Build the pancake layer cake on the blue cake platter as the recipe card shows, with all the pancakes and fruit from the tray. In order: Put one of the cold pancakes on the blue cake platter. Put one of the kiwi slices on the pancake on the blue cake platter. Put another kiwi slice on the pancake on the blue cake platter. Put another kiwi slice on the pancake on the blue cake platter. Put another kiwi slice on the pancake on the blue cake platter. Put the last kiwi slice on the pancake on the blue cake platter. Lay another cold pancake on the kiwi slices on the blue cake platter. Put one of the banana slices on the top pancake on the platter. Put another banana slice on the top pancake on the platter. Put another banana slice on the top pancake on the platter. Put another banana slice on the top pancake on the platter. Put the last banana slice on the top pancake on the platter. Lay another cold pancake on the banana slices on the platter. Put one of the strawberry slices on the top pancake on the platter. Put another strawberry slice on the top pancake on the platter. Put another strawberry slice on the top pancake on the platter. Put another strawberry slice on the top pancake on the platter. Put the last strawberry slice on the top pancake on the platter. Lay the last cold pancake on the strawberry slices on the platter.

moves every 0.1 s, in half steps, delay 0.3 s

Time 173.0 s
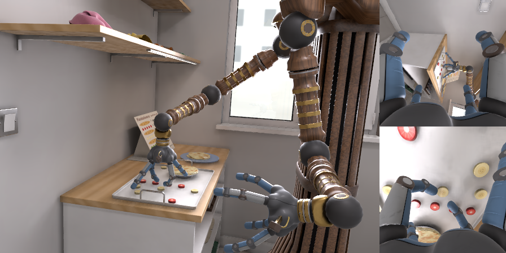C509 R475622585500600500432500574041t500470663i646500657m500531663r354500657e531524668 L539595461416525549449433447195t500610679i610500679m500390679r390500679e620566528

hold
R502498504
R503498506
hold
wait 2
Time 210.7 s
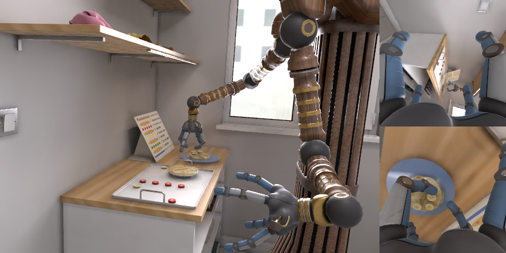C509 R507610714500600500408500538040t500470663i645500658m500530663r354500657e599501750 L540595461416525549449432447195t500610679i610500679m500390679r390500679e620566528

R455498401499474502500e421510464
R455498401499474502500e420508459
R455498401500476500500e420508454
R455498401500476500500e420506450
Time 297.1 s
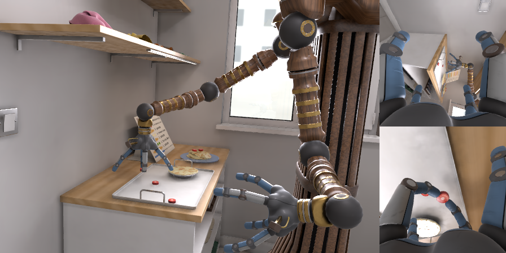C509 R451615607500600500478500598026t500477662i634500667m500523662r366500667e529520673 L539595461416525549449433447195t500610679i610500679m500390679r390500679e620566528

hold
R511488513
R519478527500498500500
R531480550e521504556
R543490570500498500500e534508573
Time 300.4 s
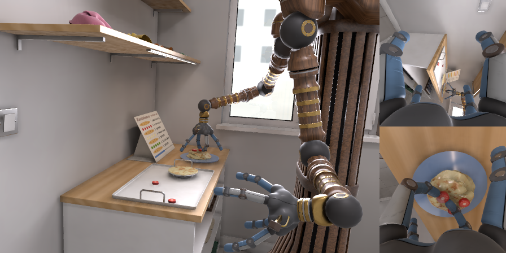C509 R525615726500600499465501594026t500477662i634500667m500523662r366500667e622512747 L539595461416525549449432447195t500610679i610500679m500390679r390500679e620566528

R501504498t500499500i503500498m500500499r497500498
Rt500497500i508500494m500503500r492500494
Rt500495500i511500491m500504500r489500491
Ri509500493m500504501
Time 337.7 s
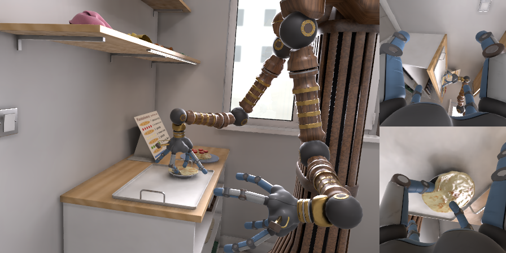C509 R495619635508598515548483586056t500462669i646500658m500538669r358500661e574553685 L539595461416525549449433447195t500610679i610500679m500390679r390500679e620566528

R501502498497500501500t500502499m500495500
R501502498t500505499m500495500
R499502497496500502500t500504499m500495500
R499502497495500504500t500505500m500494500
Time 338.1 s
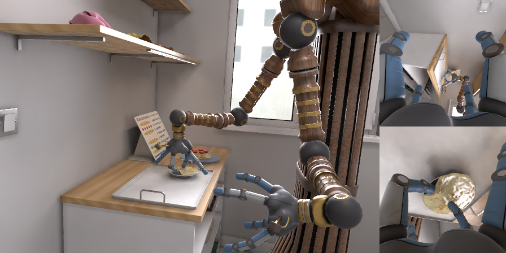C509 R495620634508598515548483586046t500466664i646500658m500532663r354500658e574553684 L539595461416525549449433447195t500610679i610500679m500390679r390500679e620566528

R499502497496500502500t500501500m500499499
R500500496497500501500t500501499i499500501m500494498r502500502e497498505
R500500496497500501500t500503500i500500499m500497500r500500499
R499500497t500505500m500496500
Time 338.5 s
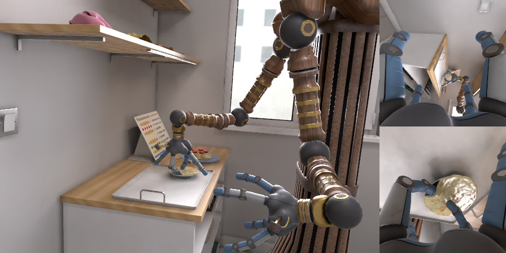C509 R494621634507599513548485586037t500470663i646500658m500527663r354500658e575554684 L539595461416525549449433447195t500610679i610500679m500390679r390500679e620566528

hold
R502500501499500502500t500505500i503500497m500499500r497500497
Rt500501499i504500496m500498499r496500496
Rt500503498i502500498m500494497r498500498
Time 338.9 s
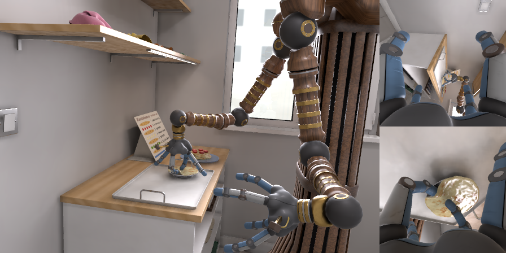C509 R494622632507599511548487587028t500474663i643500660m500522663r357500660e575554684 L539595461416525549449433447195t500610679i610500679m500390679r390500679e620566528

R502498501t500501500i505500496m500499500r495500496
Rt500502499i504500496m500498499r496500497
Rt500499501i506500495m500501502r494500495
R502500501497500501500m500501501
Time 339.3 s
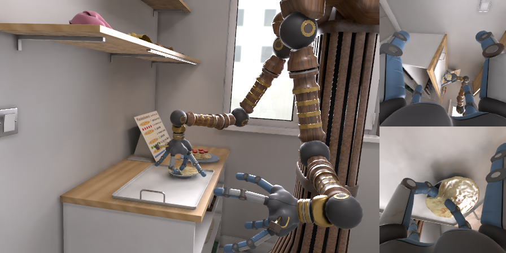C509 R494622632506599511548488587022t500478662i640500662m500519662r359500662e575554685 L539595461416525549449433447195t500610679i610500679m500390679r390500679e620566528

R502500501494500503500t500501500i503500497m500498499r500500499
R501500498494500503500t500503501i503500497m500498501r499500499
R502500497495500504500t500504501m500496501
R501500498496500502500t500504500
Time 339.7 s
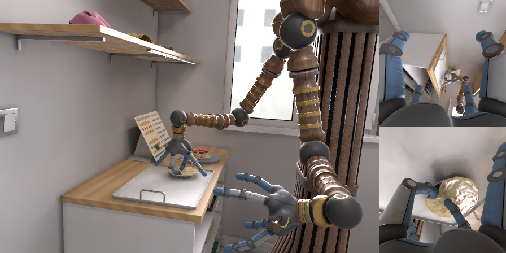C509 R494622632506599510548488587021t500478662i643500660m500518662r355500658e575554685 L539595461416525549449433447195t500610679i610500679m500390679r390500679e620566528

R501500498t500505500m500495500
R499500497497500501500t500505500m500495500
R499500495t500505500m500495500
R499500497499500502500t500505500m500495500
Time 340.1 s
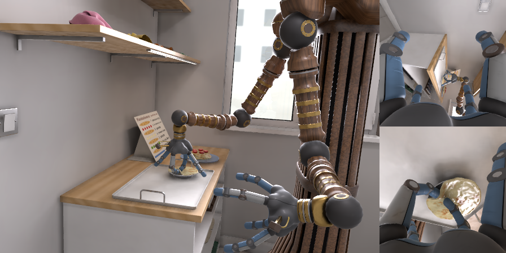C509 R493622632503600506549493587014t500482663i642500661m500515663r356500660e578555685 L539595461416525549449433447195t500610679i610500679m500390679r390500679e620566528

Rt500505500m500494500
Rt500505500m500494501
Rt500505499m500493500
Rt500503498m500496497
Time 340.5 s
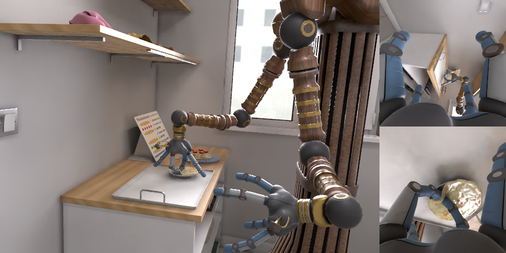C509 R493622631503600505549494587002t500488663i642500661m500510663r356500659e578555684 L539595461416525549449433447195t500610679i610500679m500390679r390500679e620566528

Rt500506495i501500499m500492494r501500501
R502494501i497500502r504500504
R502486501503500499500i496500504r506500505
R503478502501500498500i496500503r506500505
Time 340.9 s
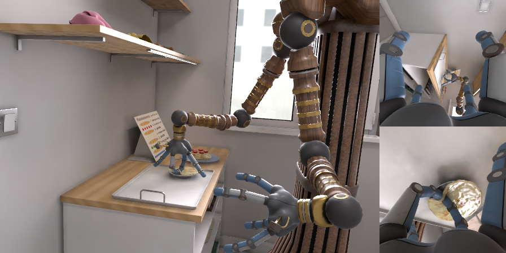C509 R493622631503600505549494587000t500489666i642500661m500508666r356500659e578555684 L539595461416525549449433447195t500610679i610500679m500390679r390500679e620566528

R504470505497500501500r505500504e497494510
R505460507496500502500i498500502e503494515
R506450510496500502500i496500503e504496514
R510436515496500502500e505496515
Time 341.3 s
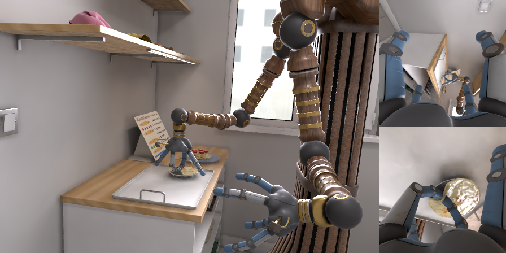C509 R493619631503600505549494587000t500489665i636500666m500508666r362500664e577555684 L539595461416525549449433447195t500610679i610500679m500390679r390500679e620566528

R512426519497500501500i498500501e503494518
R510446515497500501500e499496513
R505478507i499500500
R503496502i497500502
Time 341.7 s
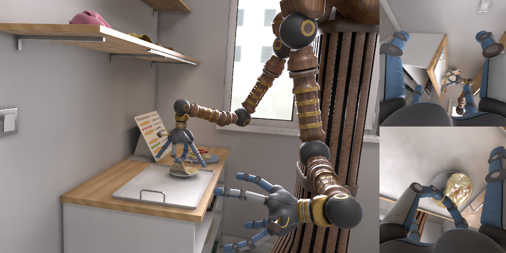C509 R494607633501600503549497587000t500489665i633500668m500508666r364500666e579554688 L539595461416525549449433447195t500610679i610500679m500390679r390500679e620566528

Ri495500503
Ri495500503
hold
R502498501
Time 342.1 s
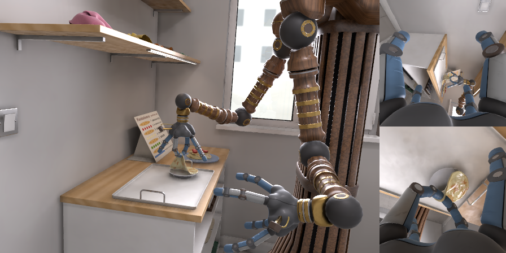C509 R495602634501600502549498587000t500489665i631500669m500508666r364500666e579554690 L539595461416525549449432447195t500610679i610500679m500390679r390500679e620566528

R502486504
R506458513497500501500
R511434520e500492516
R514422524497500501500e494486522
R514420524e480472539
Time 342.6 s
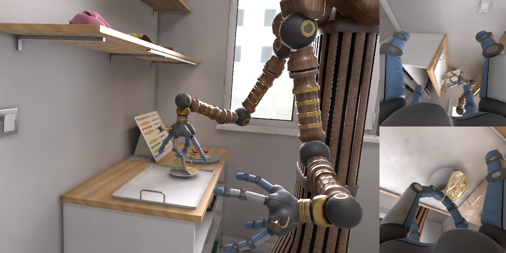C509 R495601635501600502549498587000t500489665i627500672m500508666r364500666e579554690 L539595461416525549449433447195t500610679i610500679m500390679r390500679e620566528

R512420519e462450563
R511420518e449432577
R510420515e447426573
R508420514e454428561
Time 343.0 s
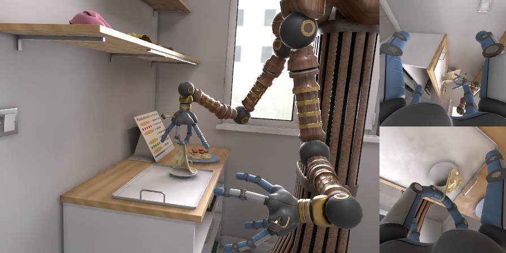C509 R497585639499600500549500587000t500489665i627500672m500508666r364500666e578551695 L539595461416525549449432447195t500610679i610500679m500390679r390500679e620566528

R509422512497500498500e464438551
R509430517496500500500e479448545
R511444529e494458543
R512454544e506464542
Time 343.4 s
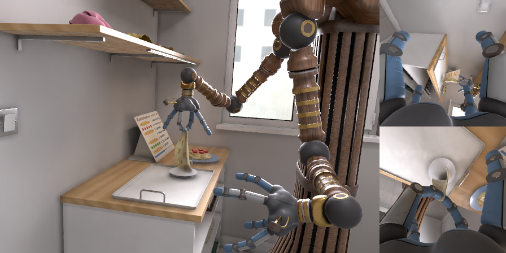C509 R499568642499600500549500587000t500489665i627500672m500508666r364500666e568536710 L539595461416525549449432447195t500610679i610500679m500390679r390500679e620566528

R514460556497500501500e517454556
R515466566e525432577
R518474577e537410593
R520482585498500499500e548398597
